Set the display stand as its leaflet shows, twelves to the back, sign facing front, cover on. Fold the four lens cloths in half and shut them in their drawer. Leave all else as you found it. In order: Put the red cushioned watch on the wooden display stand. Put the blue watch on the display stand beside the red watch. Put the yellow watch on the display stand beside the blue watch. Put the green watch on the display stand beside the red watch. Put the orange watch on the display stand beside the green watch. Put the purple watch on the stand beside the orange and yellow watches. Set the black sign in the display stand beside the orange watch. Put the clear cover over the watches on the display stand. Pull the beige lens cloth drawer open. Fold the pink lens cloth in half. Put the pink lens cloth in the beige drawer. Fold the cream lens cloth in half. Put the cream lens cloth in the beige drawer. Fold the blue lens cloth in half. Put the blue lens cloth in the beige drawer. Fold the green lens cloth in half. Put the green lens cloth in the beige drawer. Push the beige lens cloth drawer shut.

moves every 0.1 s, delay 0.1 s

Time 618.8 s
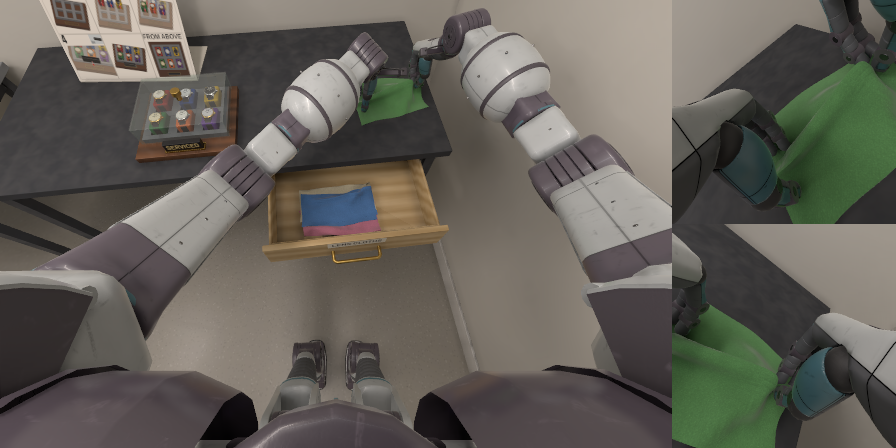C566 R568662453500600500475500597000t522551651i530570653m506571653e609603320 L523669441500600500503500400045t522474653i530411655m506407654e455615322 E500566

Lt500495499i500502500m500503500
Lt499502501
hold
Lm500501501
Lt500502501i500499501
Lt500504501i500497501
Lt500504501i500497501
Lt500502500i500499500
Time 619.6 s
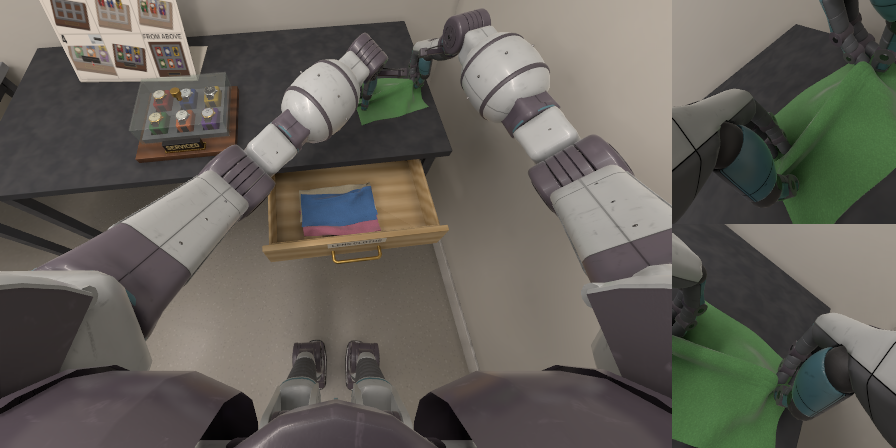C566 R568662453500600500475500597000t522551651i530570653m506571653e609603320 L523669441500600500503500400034t522468653i530415655m506412654e455615322 E500566

Lm500503500
Lt500499500i500501500m500502500
Li500502500m500505500
L500502499t500496499i500503499m500502499
Lt501489498i500508498m500505499
Lt501482496i500511497m500506498
hold
Lt501490498i500506499m500505499
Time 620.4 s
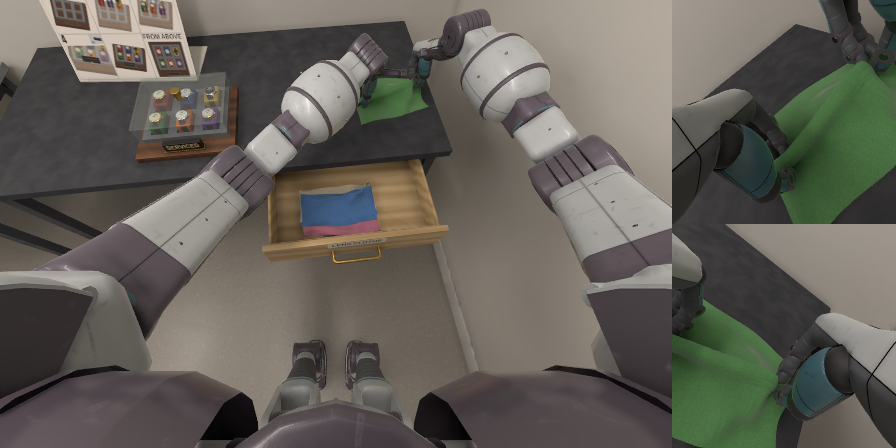C566 R568662453500600500475500597000t522551651i530570653m506571653e609603320 L523669441500600500503500400013t522454650i530426652m506417653e455616321 E500566

Lt500495499i500504500m500505500
Li500504500
Lt500496499i500505499m500505500
Lt500495499i500505499
Lt500494498i500506498m500504499
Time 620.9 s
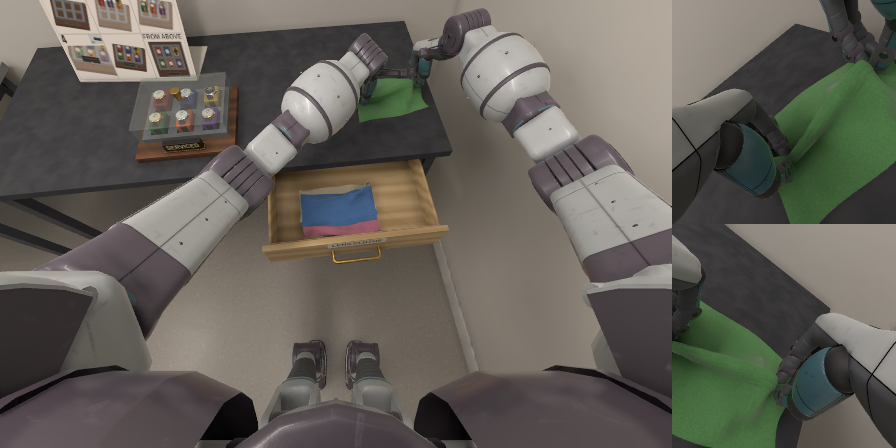C566 R568662453500600500475500597000t522551651i530570653m506571653e609603320 L523669441500600500503500400002t523449649i530429652m506423653e455616321 E500566

L500500500t500494498m500503499
Lt501493498i499507498m500503499
Lm500502500
hold
L500500500t501492498i500508498m500502500
hold
Lt501491497i500509497
Li500510497m500502500
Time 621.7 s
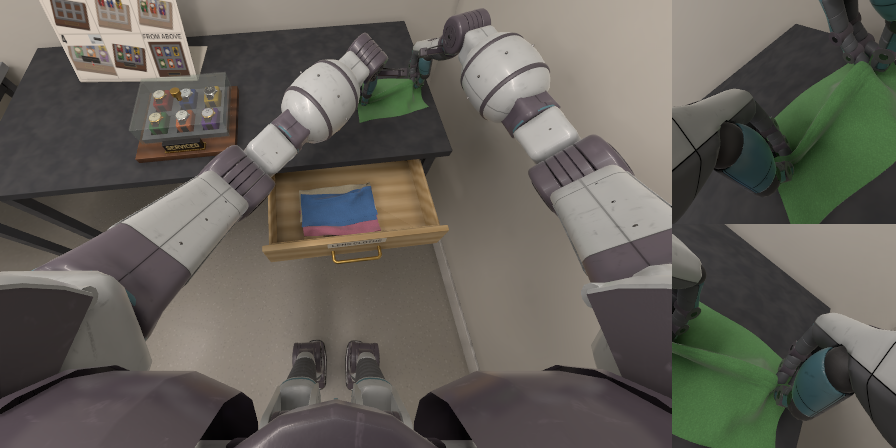C566 R568662453500600500475500597000t522551651i530570653m506571653e609603320 L523669441500600500503500400000t522448650i530430653m506429652e455615321 E500566

Lt501490497
hold
Li500510496m500502499
Lt501489496i499511496
hold
Lm500502500
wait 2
R500499500 L500499501i500512496
L499497502
R500497500 L499494503m500502499
R500497500 L499491503t501488496
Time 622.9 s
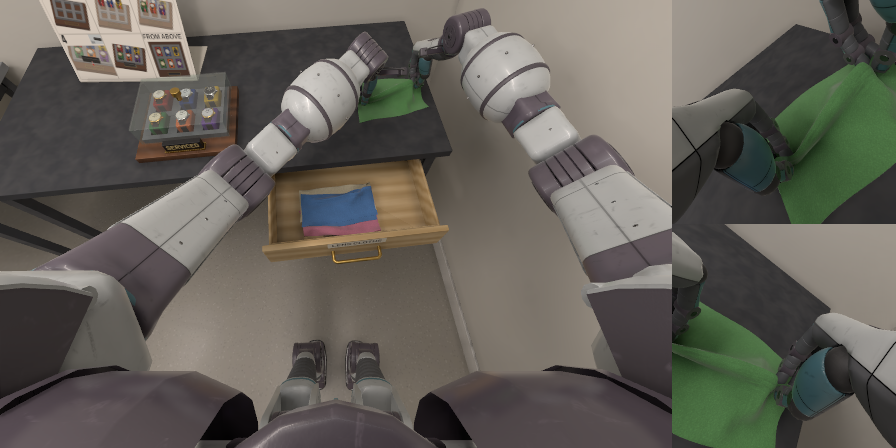C566 R568661453500600500475500597000t522551651i530570653m506571653e609603320 L523668441500600500503500400000t522448651i530430654m506431653e455615322 E500566

R501496499500499500500 L500490503
R501497499 L499491503
R501497499 L499492503i500512496
R500497499 L499491503e496494504
R500497499 L499491504
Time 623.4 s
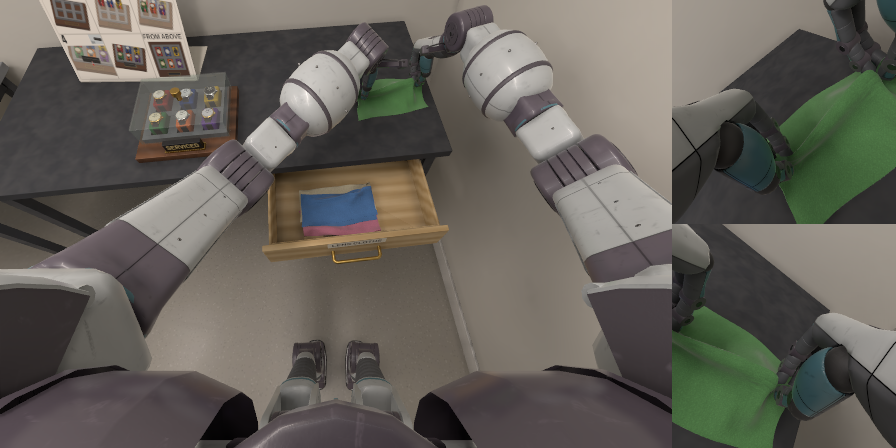C566 R568660452500600500474500597000t522551651i530570653m506571653e610602320 L522664443500600500503500400000t522448651i530430654m506431653e455613323 E500566

R500497499 L499491504m500503499
R500497499500499501500 L500491503t502487495
R501496499 L500491503
R501493499 L499488502501501500500i499512495
R500489499501500500500 L499485501
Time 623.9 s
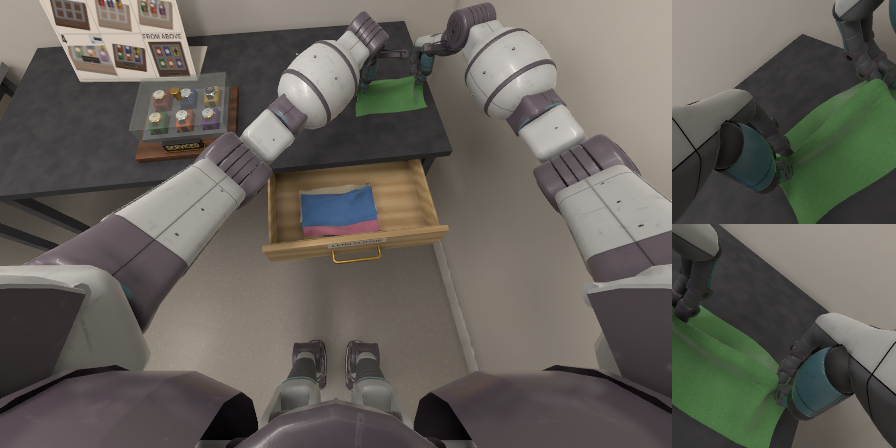C566 R568658452500600500474500596000t522551651i530570653m506571653e611602319 L522659444500600500503500400000t522448651i530430654m506432652e454611325 E500566

R499483499502500500500 L498481500501500500500
R498479498502500500500 L500478499502500500500i499512496
R499477498502500501500 L500477498502500500500
R500477498502500501500 L499477498502500500500
R499478497502500501500 L498478497502500500500
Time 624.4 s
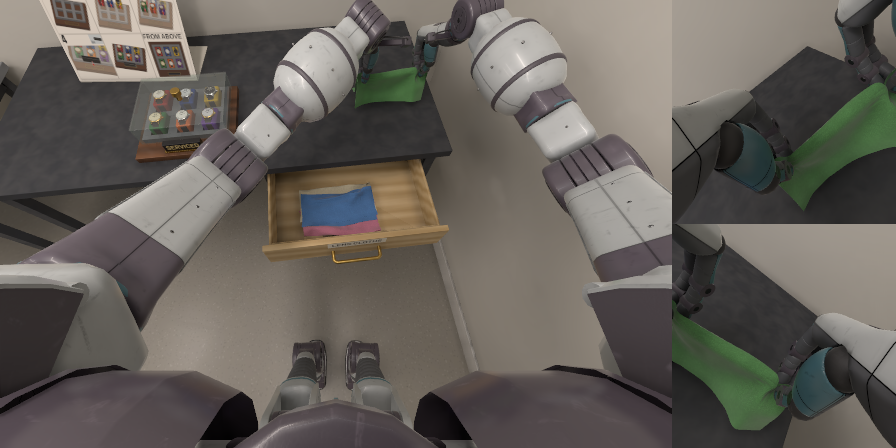C566 R568649451499600503474497596000t522551651i530570653m506571653e614600318 L522649444500600503502503400000t522448651i530431654m506432652e452610326 E500566

R497479496502500500500 L497480495502500500500i499512495
R498488496501500500500 L498488496
hold
hold
hold
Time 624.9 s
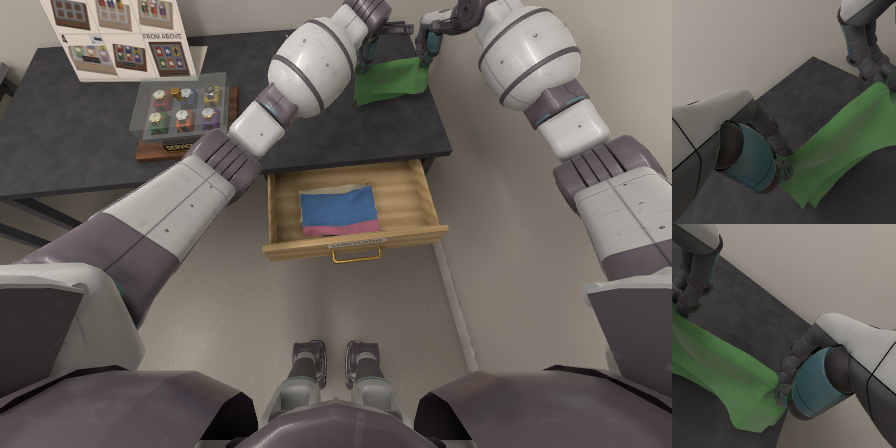C566 R567641450499600506474494596000t522551651i530570653m506571653e618599317 L521641443500600506502506400000t521448651i529430654m506432652e449610326 E500566

hold
hold
L500499500
L500499500
L500499500
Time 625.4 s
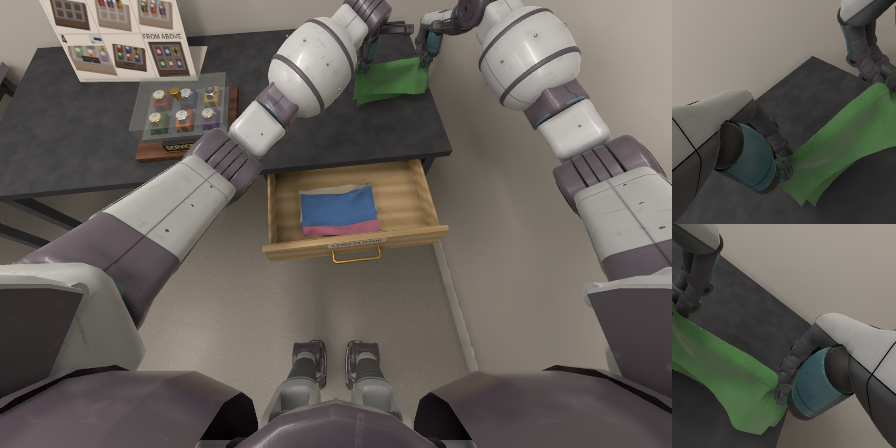C566 R567641450499600505474494596000t522551651i530570653m506571653e617599317 L521641443500600505502505400000t521448651i529430654m506432652e449609326 E500566

hold
R500500500
Re503497500
hold
hold
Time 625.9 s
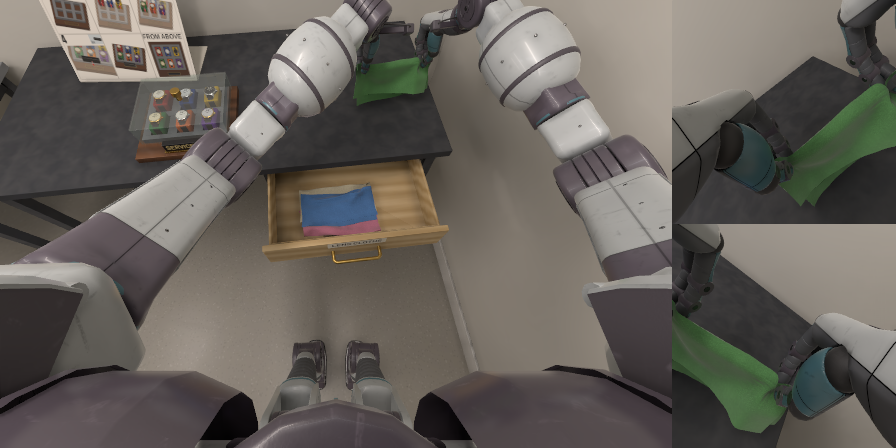C566 R567641450499600505474494596000t522551651i530570653m506571653e618599317 L521641443500600505502505400000t521448651i529430654m506432652e449609326 E500566

hold
R493496488501500501500 L494496488502500500500
R487492476503500501500 L487492476503500500500e474514488
R484490469504500501500 L482491469504500500500e468517484
R484489469504500501500 L482489468504500500500e470515484
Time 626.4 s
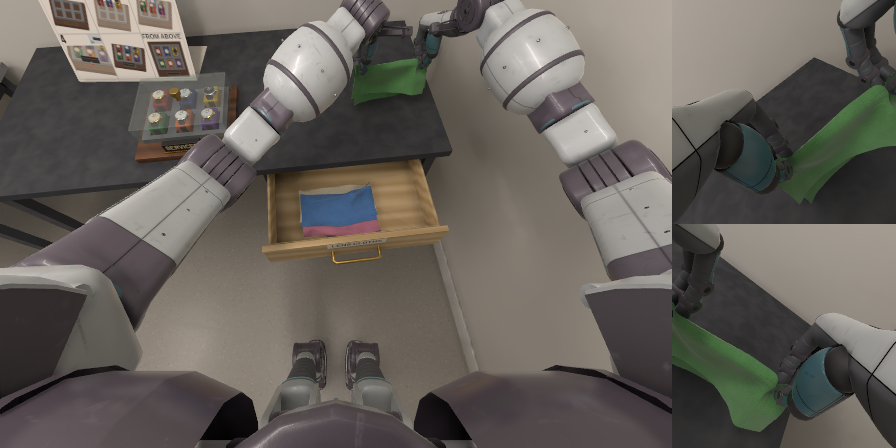C566 R565640445498600507474492596000t522551651i530570653m506571653e621600313 L518639438500600508502508400000t521448651i529430654m506432652e444613323 E500566

R483493469503500501500 L483493468503500500500
R484498470 L483498469
R483500470501500501500 L483502470501500500500
R484500470 L482501469
R483502468501499500500 L482502468
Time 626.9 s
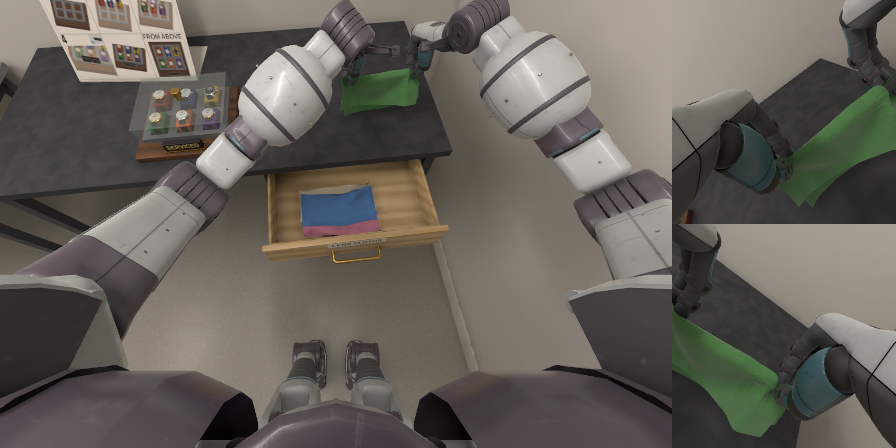C566 R556636429497599513474487596000t522551651i530570653m506571653e628605304 L510636423500599514502514401000t521448651i529430654m506432652e430621314 E500566

R482501469501499500500 L482501468501500501500e475510482
R483502469501500500500 L482502468e474509481
R483503469 L482503468500500500500e475509480
R483502469501500501500 L482503469500500500500e477509479
R483502469 L482502469501500500500e477508479
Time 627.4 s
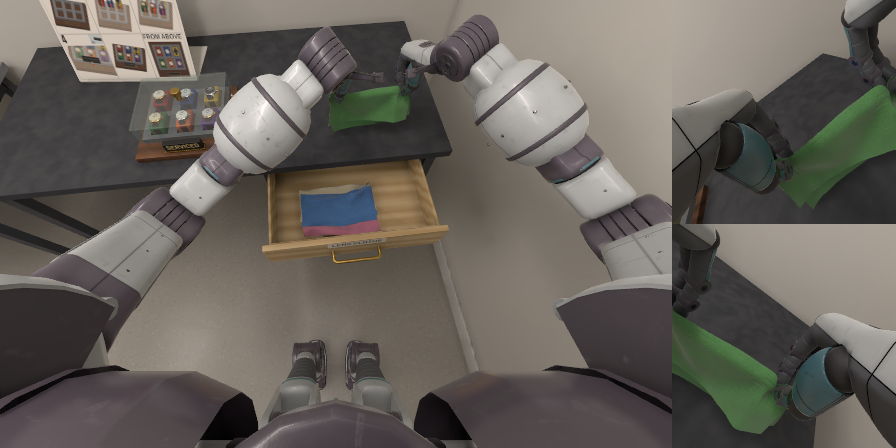C566 R548637413496599516474484595000t522551651i530570653m506571653e632610295 L502637406500599516502516401000t521448651i529430654m506432652e418627303 E500566

R483502469501500501500 L483502468e477507478
R483501469 L483502468501499500500e477506478
R483502469501500500500 L482502469
R483503469 L482503468500500501500
R483502469501500500500e501506488 L483502469501500501500
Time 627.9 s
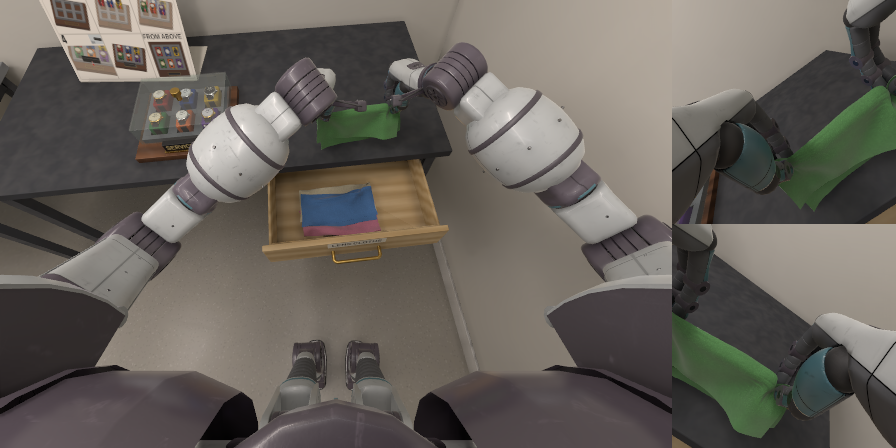C566 R539638396495598518474481595000t522551651i530570653m506571653e634615288 L493637389500598519503519402000t521448651i529430654m506432652e406630291 E500566

R483501469e501506489 L483502469
R483503468501499500500e500508488 L483503469501500500500
R484506468e499510487 L484505468
R487507469e500509486 L486507468
R489510469e500508484 L489509469
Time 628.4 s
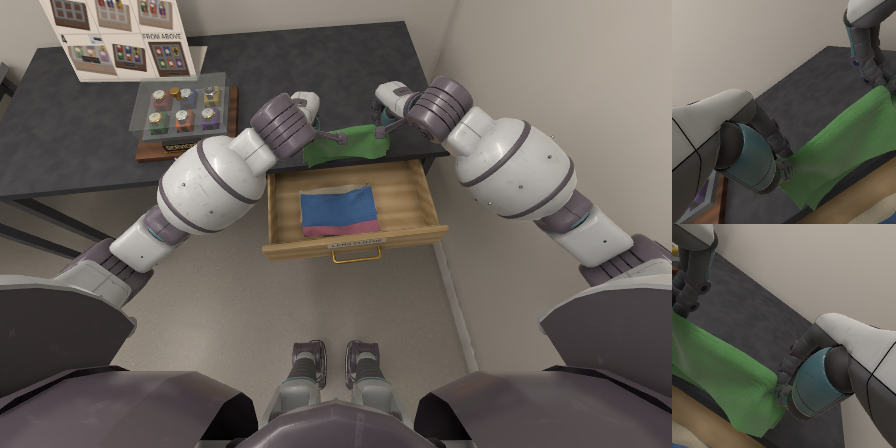C566 R531639379494598520474479594000t522551651i530570653m506571653e634619281 L485639373500598521503521402000t521448651i529430654m506432652e394632277 E500566

R491514468e501509482 L491513468
R491514470500500500500e501509482 L492513470
R494519476e500508483 L494519476
R497523485e500507484 L497523485
R499527491e500506485 L499527491
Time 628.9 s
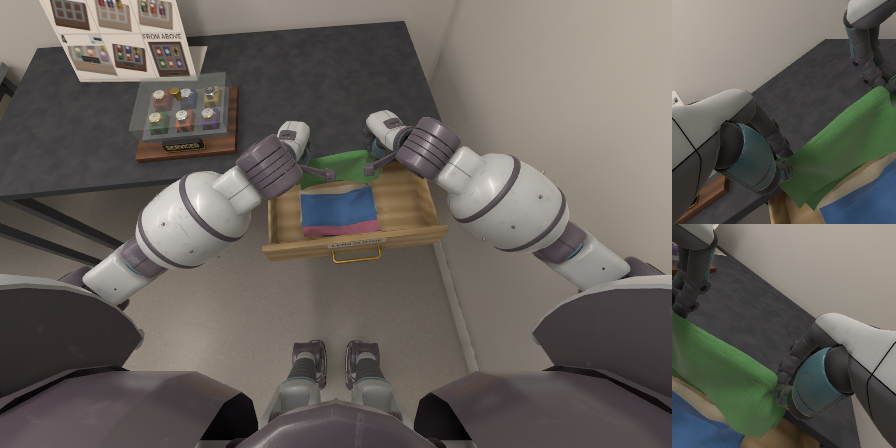C566 R527646364494598521474479594000t522551651i530570653m506571653e634623272 L480645357500598521503521402000t521448651i529430654m506432652e386633264 E500566

R500528494e500506487 L500528495
R501524496e500504489 L501524496
R501517497 L501516497
R500507499 L500508498
hold
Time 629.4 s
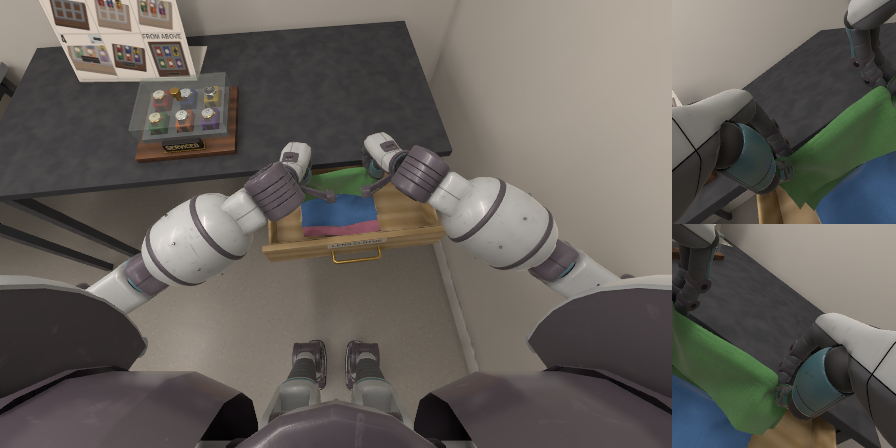C566 R527658361494598520474479594000t522551651i530570653m506571653e635626265 L480657354499598521503521402000t521448651i529430654m506432652e385634257 E500566

R500501500
hold
hold
hold
hold
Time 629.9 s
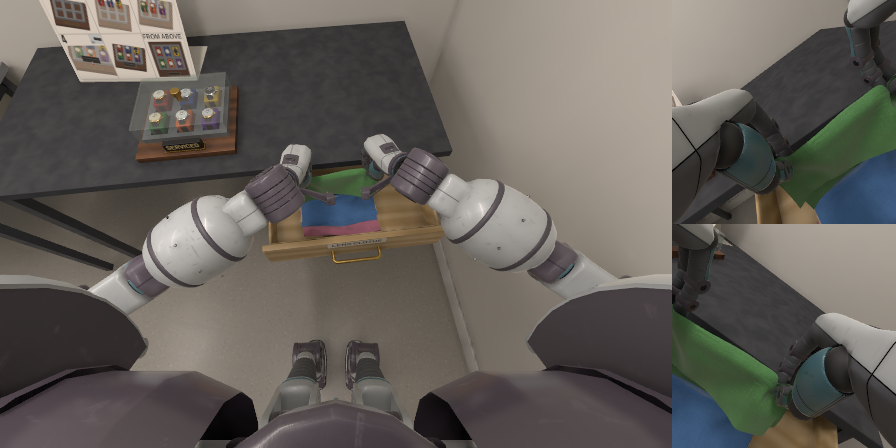C566 R527659361494598520474479594000t522551651i530570653m506571653e635626265 L480658354499598521503521402000t521448651i529430654m506432652e385634256 E500566

hold
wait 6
R500501494499500500500 L501501495499500500500
R501503488497500499500 L502503488498499500500
R502505481496500499500 L502504481496499500500
R502505478496500499500 L502505478495499500500
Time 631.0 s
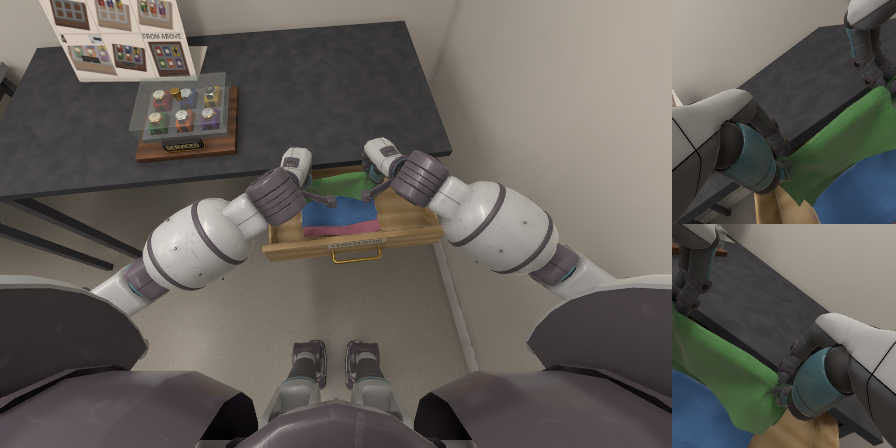C566 R527659357495598518474482595000t522551651i530570653m506571653e635626264 L481659351499598519503519402000t521448651i529430654m506432652e385635255 E500566

R502506476495500499500 L502505477495499500500e499501493
R502507477495500499500 L503506477495499500500
R503509480495500498500 L502508480495500500500
R503510481496500498500 L503509481496500500500
R502509482496500499500 L503509482496500500500
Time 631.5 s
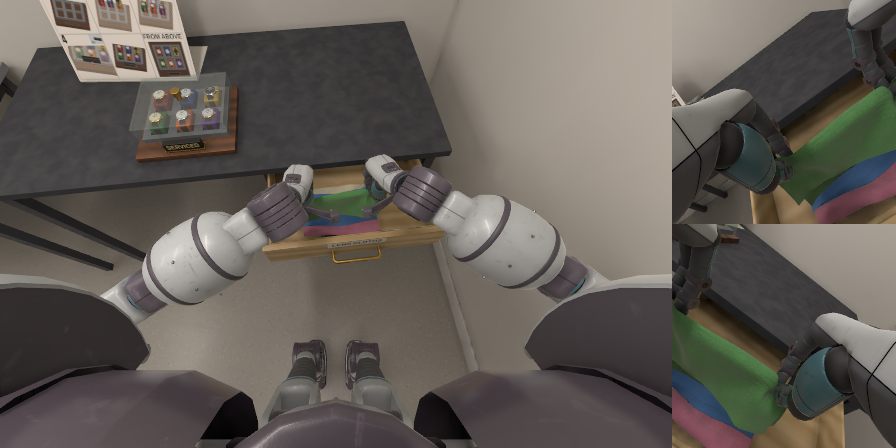C566 R529663346497599510473490596000t522551651i530570653m506571653e638626259 L482663339500599510504510401000t521448651i529430654m506432652e386636251 E500566

R502510483496500499500e505498494 L503509483496500500500
R501511488e503498496 L502510487
R501512494 L501511493498500500500
R501512498 L500512498
R500513501 L500513501500500500500
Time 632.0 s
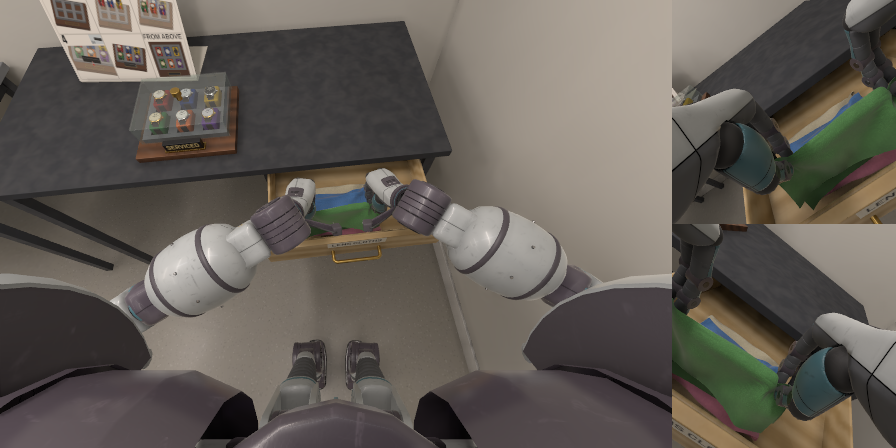C566 R530669339499600506473494596000t522551651i530570653m506571653e639625256 L484668333500600506505506400000t521448651i529430654m506432652e386637247 E500566

R499511505501500501500 L499511505502500500500
R499509509502500501500 L498509509503500500500e497498501
R499508512503500501500 L498507512503500500500
R498507514503500501500 L498506514503500500500
R498506515503500501500 L498506515503500500500
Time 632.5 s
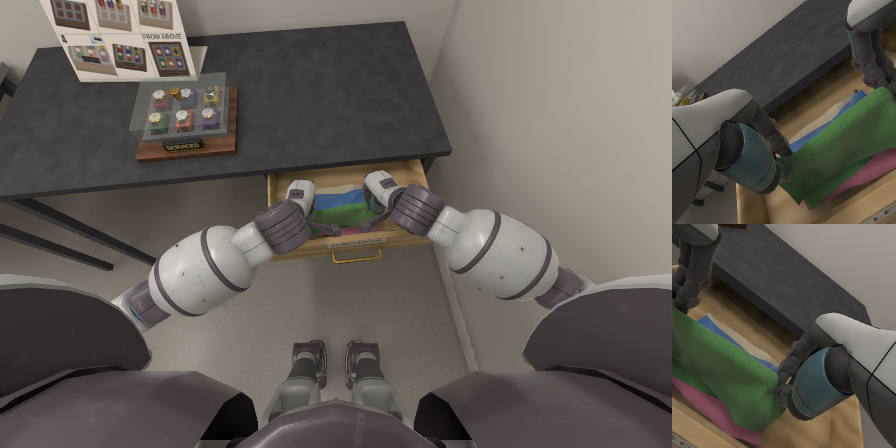C566 R529674343497600509473491596000t522551651i530570653m506571653e638626255 L483673336500600509504509401000t521448651i529430654m506432652e385637246 E500566

R498505514503500501500 L498506514503500500500
R499505512503500500500 L499505512503500500500
R499504509 L498504509
R499503505 L499502505
R499501502501500501500 L500500502501500500500
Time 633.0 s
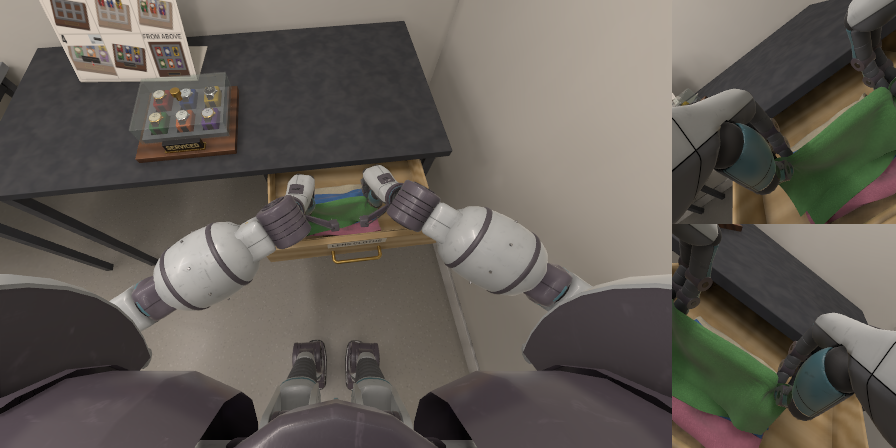C566 R528676349497599513473487595000t522551651i530570653m506571653e635628256 L482675343499599513504513401000t521448651i529430654m506432652e386637247 E500566

R500500500
hold
hold
hold
R500499498 L500499497
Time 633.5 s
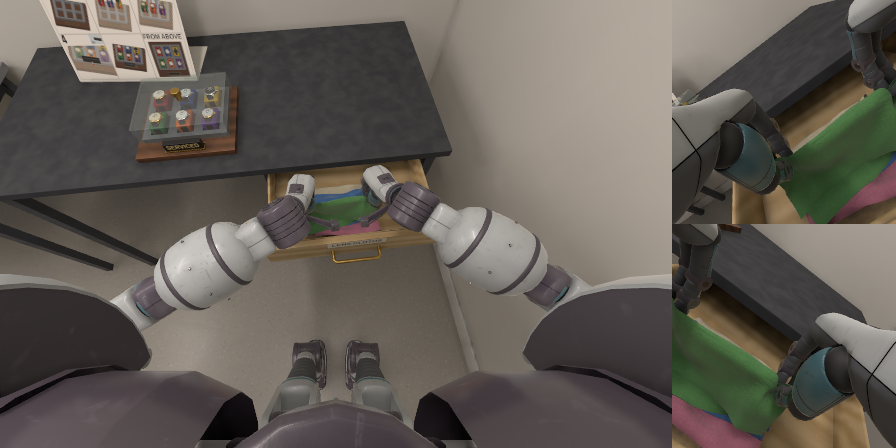C566 R528677350496599514473486595000t522551651i530570653m506571653e635629256 L482675343499599514504514401000t521448651i529430654m506432652e386637247 E500566

R501497495499500499500 L501498494499500500500
R501496493498500499500 L502498491497500500500
R502496492497500499500 L503497491497500500500
R502497492 L503498490498500500500
R502498492498500500500 L502500490498500500500e499499499
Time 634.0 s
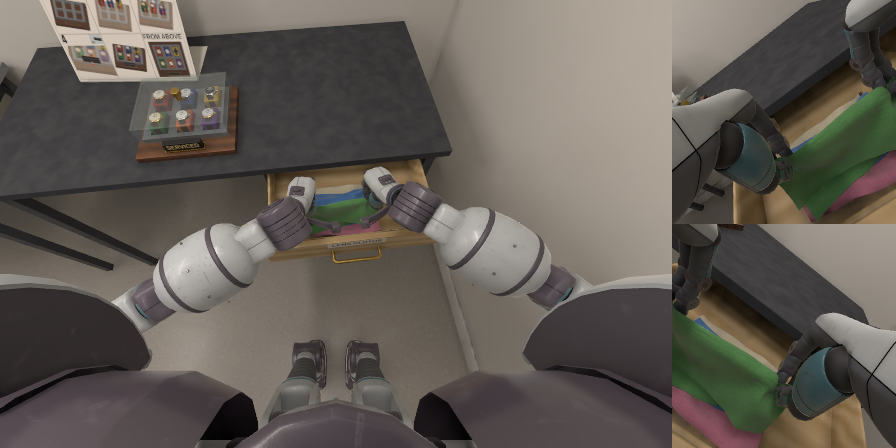C566 R529675347497599511473489596000t522551651i530570653m506571653e636628255 L483674339499599511505511401000t521448651i529430654m506432652e386638246 E500566

R502500492498500500500 L502501490498500500500
R502500493 L502499493
R501500496499500499500 L501500495
hold
hold
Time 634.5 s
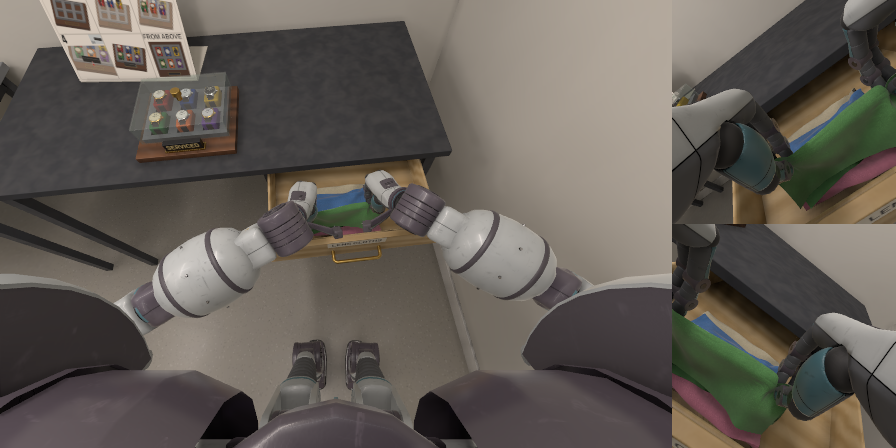C566 R530675344498600509473491596000t522551651i530570653m506571653e638627254 L484674336499600509505509401000t521448651i529430654m506432652e386638245 E500566

hold
hold
hold
hold
R500503501 L500503500
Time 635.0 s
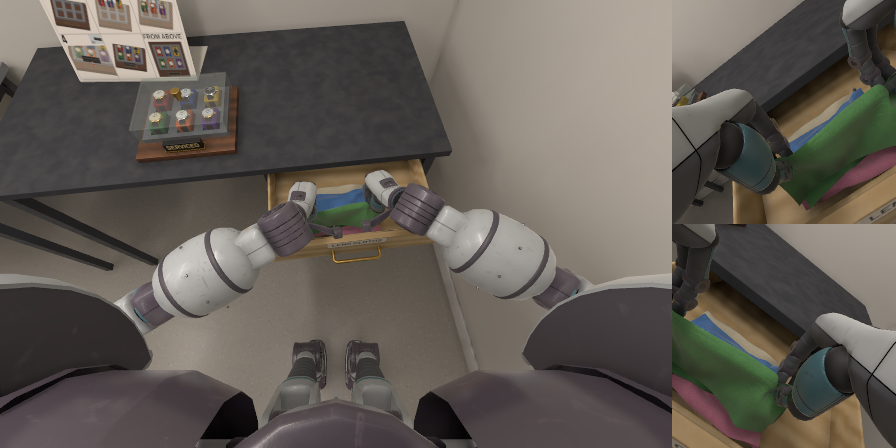C566 R530675344498600509473491596000t522551651i530570653m506571653e637627254 L484674336499600509505509401000t521448651i529430654m506432652e386638245 E500566

R499506501e500500501 L500505501
R499509502e499501501 L500508501
R500510504e498502500 L500508502
R499511507501500501500e496504500 L500510505501500500500
R498511510502500501500e496504501 L499510508502500500500
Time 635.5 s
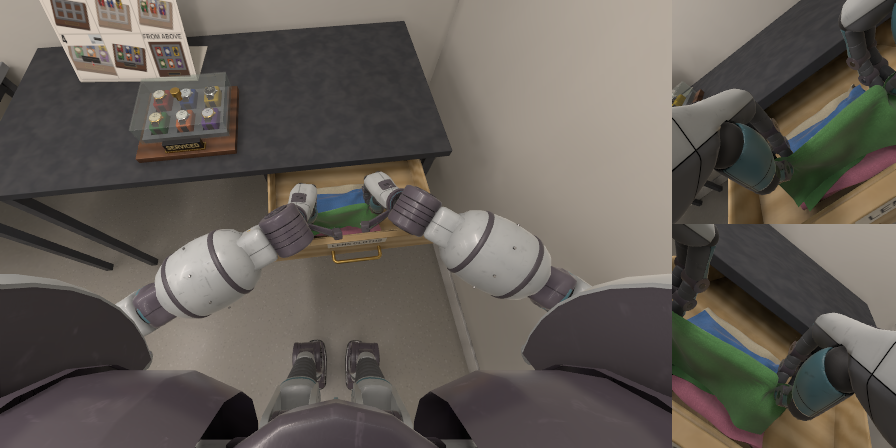C566 R529679345498600509473491596000t522551651i530570653m506571653e637628255 L484678336499600509505509401000t521448651i529430654m506432652e386638245 E500566

R498511512502500501500 L499511509502500500500
R499510513503500501500 L499510510503500500500
R499511512 L498511510503500500500
R498511511502500500500 L499511509
R498510512503500500500 L499510509502500500500
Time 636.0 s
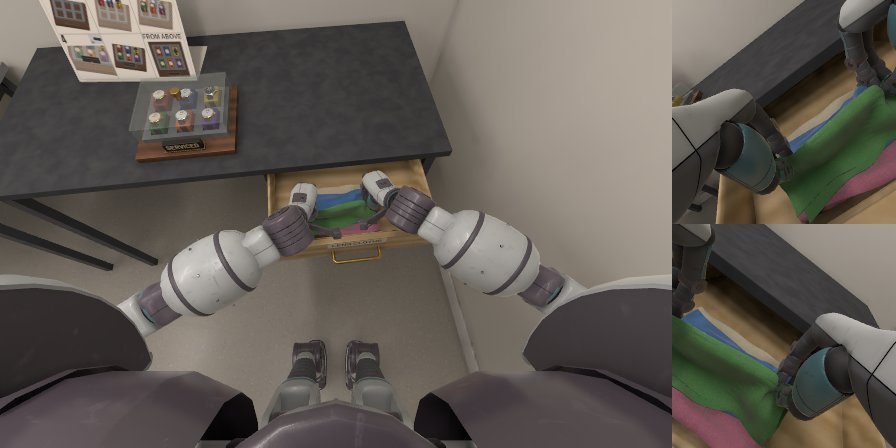C566 R528684351496599512473487596000t522551651i530570653m506571653e634630255 L483683341499599513504513401000t521448651i529430654m506432652e387638244 E500566

R499511511503500501500 L499510509503500499500
R499511510 L498510508
R499509509 L499509507502500500500
R499508509502500500500 L499507507e500499504
R499508508 L499508507501500500500
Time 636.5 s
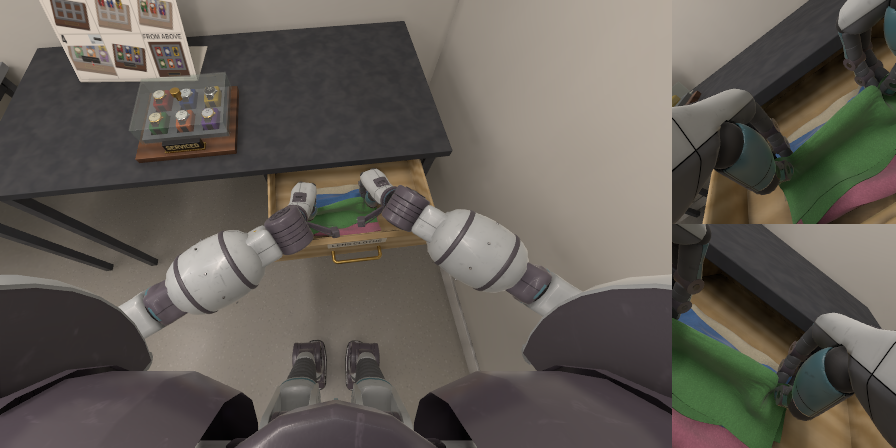C566 R527689357496599515473484595000t522551651i530570653m506571653e631632256 L482688346499599516505516401000t521448651i529430654m506432652e388639244 E500566

R499507507 L499506507
R499506506 L500506505
L500503503501500500500
hold
hold
